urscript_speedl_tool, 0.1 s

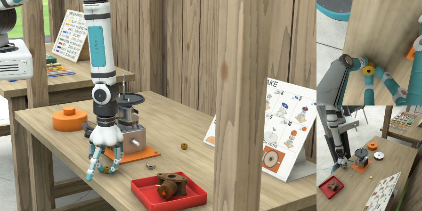R -163 637 1482, 0 100 0, 100 0 -7, 17, tips 0 -18 148, 113 -37 129, 10 13 148, -10 13 148, -112 -37 129. Base. Camera 1395, 0 28 96, 100 0 0

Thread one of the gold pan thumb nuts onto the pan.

speedl(in_tool([0.000, 0.000, 0.000, 0.00, 0.00, 0.00]), a=5)
rq_move(252)
set_thumb([0.000, 0.036, -0.012])
set_index([-0.030, 0.010, 0.020])
set_middle([-0.009, -0.012, -0.007])
set_ring([0.012, -0.016, -0.010])
set_little([0.030, 0.010, 0.020])
set_base([0.000, 0.000, 0.00])
